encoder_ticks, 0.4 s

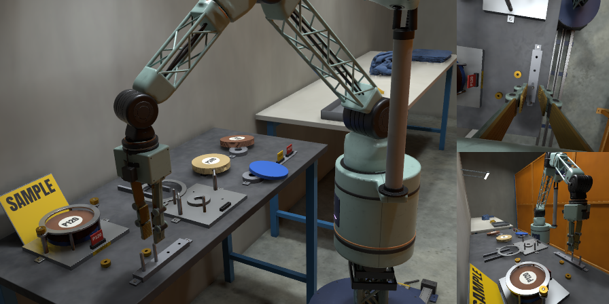R joints -42 40 90 0 50 -23, 655 562 961, 0 0 -100, -91 42 0, 32. Torso joints 66. Base. Camera 257 1657 1619, 15 -92 -36, -99 -14 -6
1570,2500,3071,2047,2619,1787,32,66,0,0,2048

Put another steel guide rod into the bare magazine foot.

1570,2515,3083,2048,2592,1787,32,66,0,0,2048
